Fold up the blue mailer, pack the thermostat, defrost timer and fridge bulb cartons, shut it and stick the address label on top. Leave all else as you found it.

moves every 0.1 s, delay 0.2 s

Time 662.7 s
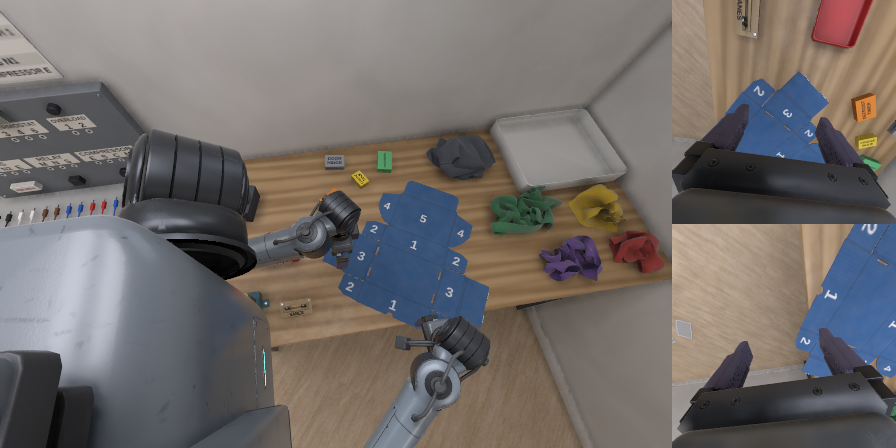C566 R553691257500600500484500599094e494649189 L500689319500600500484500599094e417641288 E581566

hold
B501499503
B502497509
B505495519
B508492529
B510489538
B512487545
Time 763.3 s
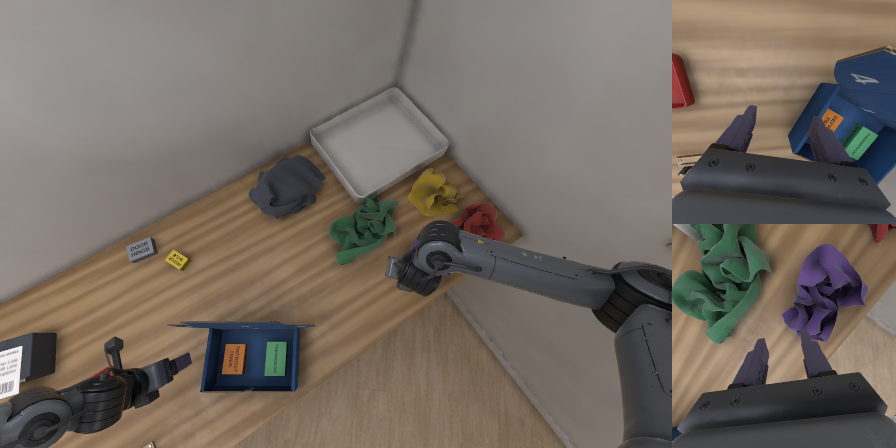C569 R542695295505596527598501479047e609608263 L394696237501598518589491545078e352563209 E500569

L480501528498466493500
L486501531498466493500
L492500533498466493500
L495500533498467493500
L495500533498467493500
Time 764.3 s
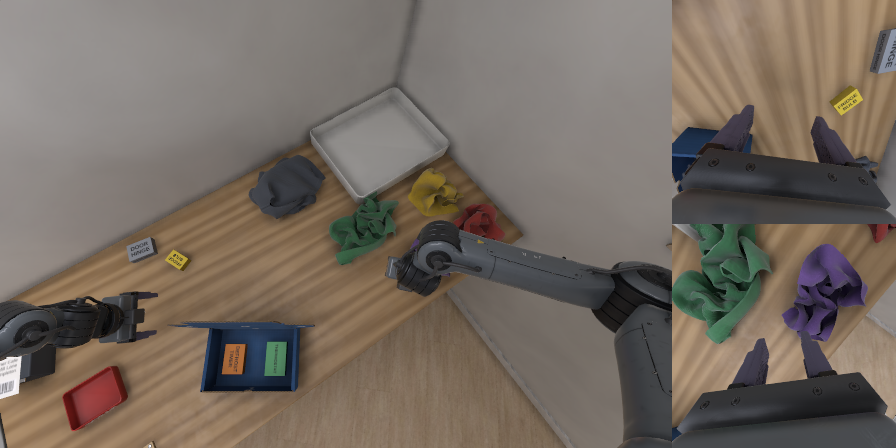C569 R542695295505596527598500479047e609608263 L379697270507599516477486596081e352574214 E500569

L494500542498467493500
L493501545498467493500
L493504547498471494500e510527524
L494509545499477495500
L495515532500487497500
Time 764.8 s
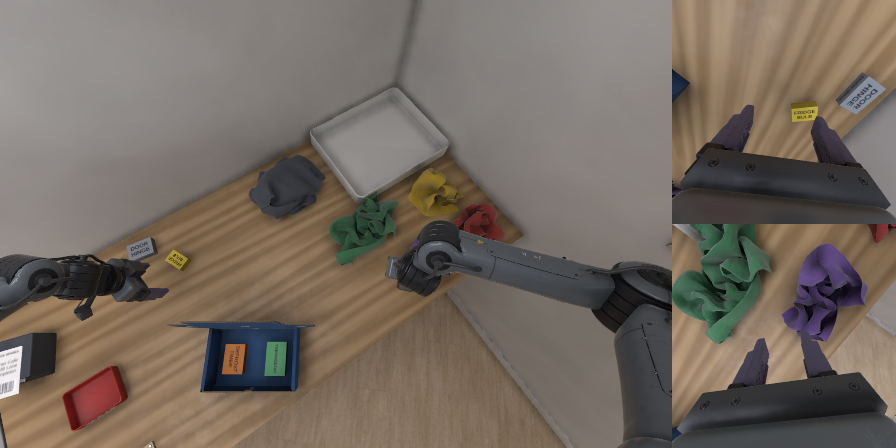C569 R542695295505596527598500479047e609608263 L375698293510598517423497564081e356588223 E500569

L498520514
L499513504500500501500
hold
L499500500
hold
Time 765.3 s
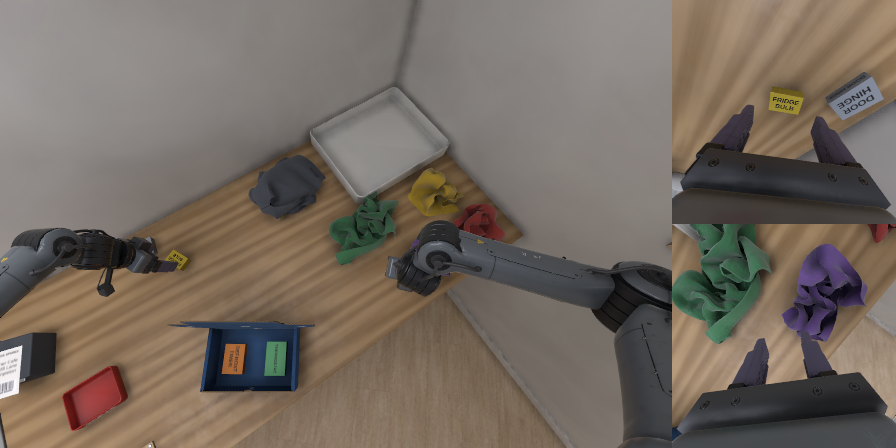C569 R542695295505596527598500479047e609608263 L374704304511598518414500550081e360596230 E500569

hold
hold
L500513502
L501527504
L503533504
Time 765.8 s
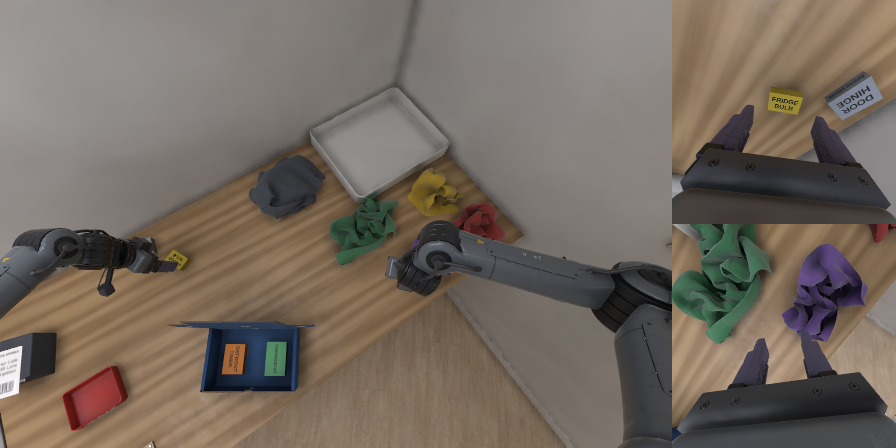C569 R542695295505596527598501479047e609608263 L374705304510598518414500550081e360596229 E500569

L502531505
L502526505500499500500
L503520504
L501511502
hold
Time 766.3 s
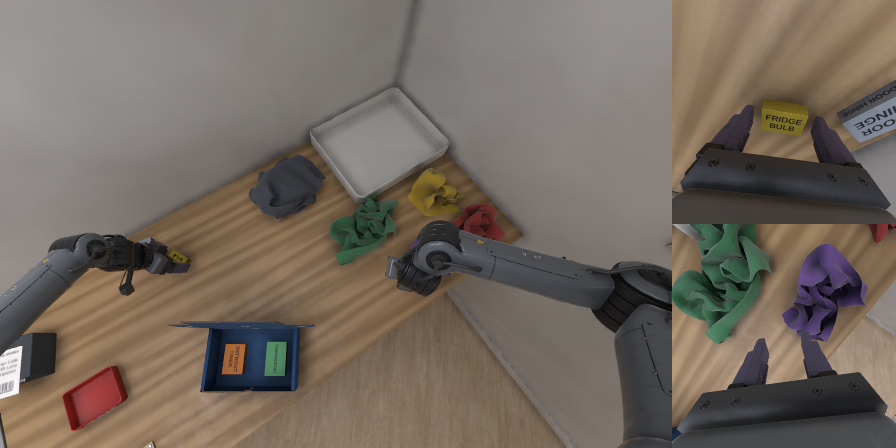C569 R542695295505596527598500479047e609608263 L375721307511598518413500550081e367607235 E500569

hold
L500499500500500500475
hold
hold
hold
hold
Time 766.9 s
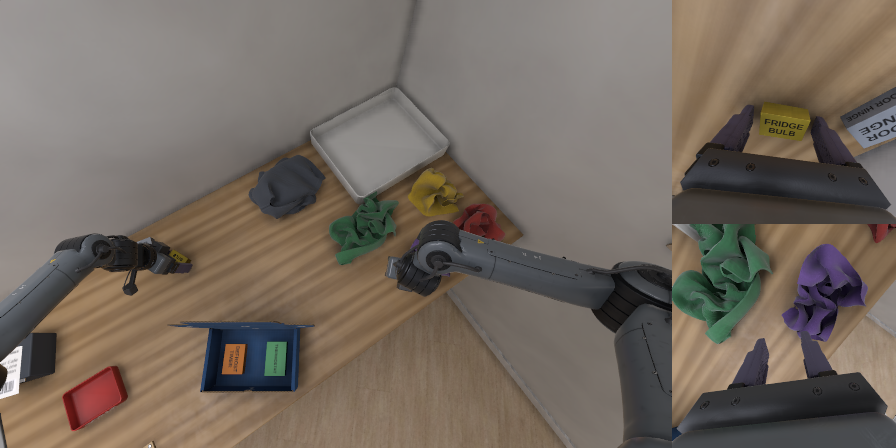C569 R542695295505596527598501479047e609608263 L375723307511598518413500550076e368608236 E500569

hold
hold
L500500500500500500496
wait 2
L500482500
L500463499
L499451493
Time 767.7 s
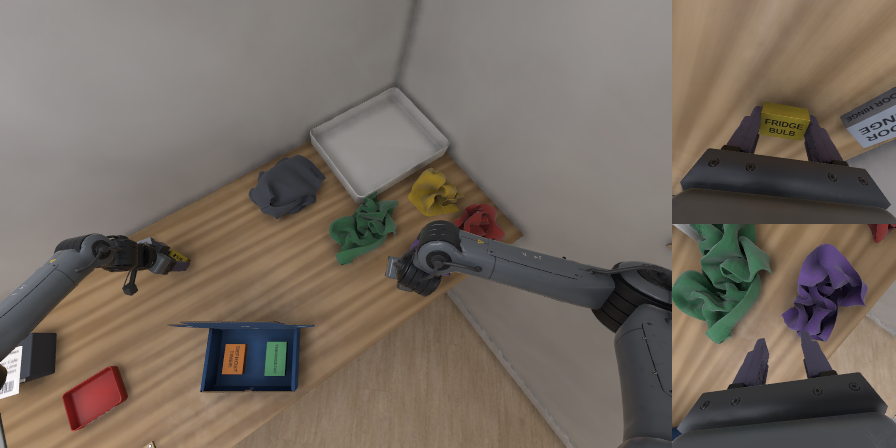C569 R542695295505596527598500479047e609608263 L376720307511598518413500550059e367607235 E500569

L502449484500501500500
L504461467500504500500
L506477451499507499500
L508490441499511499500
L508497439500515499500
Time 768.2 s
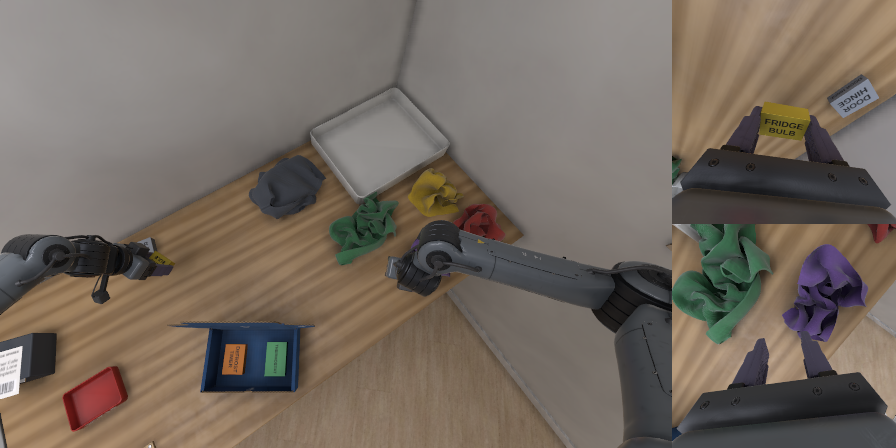C569 R542695295505596527598501479047e609608263 L377698293511598517416500554060e355587222 E500569

L508500439500517499500
L508500440500518499500
L508500440500519500500
L509500440500520500500
L515501443500521500500
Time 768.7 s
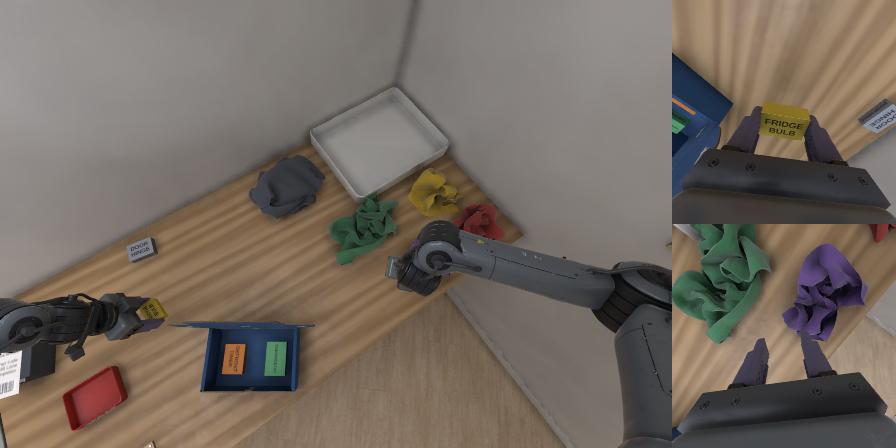C569 R542695295505596527598501479047e609608263 L381697260516598513438500578059e352567211 E500569

L525501449500521500500
L540500465500520499500
L553500482500520499500
L560500494499519500500
L561500501500517500500
